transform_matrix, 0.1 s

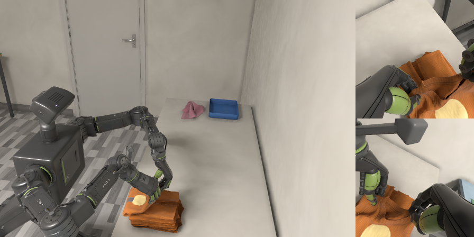R 472 -91 962, -1 24 -97, 100 1 -1, 0, tips 15 48 120, 21 56 124, 4 57 124, -12 55 121, -28 56 109. L 482 12 906, -41 -27 -87, -90 -1 43, 0, tips 16 -45 122, 20 -58 125, 4 -56 124, -12 -52 121, -28 -54 110. Base. Camera 671 -1021 1827, -9 88 -47, 99 12 4
right matrix: -0.010 1.000 -0.009 0.472 0.971 0.011 0.240 -0.091 0.240 -0.006 -0.971 0.962; gripper: 0.000; thumb: 0.015 0.048 0.120; index: 0.021 0.056 0.124; middle: 0.004 0.057 0.124; ring: -0.012 0.055 0.121; little: -0.028 0.056 0.109
left matrix: 0.124 -0.903 -0.412 0.482 -0.963 -0.008 -0.271 0.012 0.241 0.430 -0.870 0.906; gripper: 0.000; thumb: 0.016 -0.045 0.122; index: 0.020 -0.058 0.125; middle: 0.004 -0.056 0.124; ring: -0.012 -0.052 0.121; little: -0.028 -0.054 0.110
base: 0.000 0.000 0.000

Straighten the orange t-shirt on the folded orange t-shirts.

right matrix: -0.009 1.000 -0.009 0.472 0.971 0.011 0.239 -0.091 0.239 -0.006 -0.971 0.962; thumb: 0.017 0.055 0.117; index: 0.021 0.050 0.121; middle: 0.004 0.054 0.123
left matrix: 0.118 -0.920 -0.373 0.478 -0.960 -0.009 -0.280 0.013 0.254 0.391 -0.884 0.914; thumb: 0.017 -0.057 0.117; index: 0.020 -0.048 0.121; middle: 0.005 -0.052 0.123; ring: -0.012 -0.053 0.121
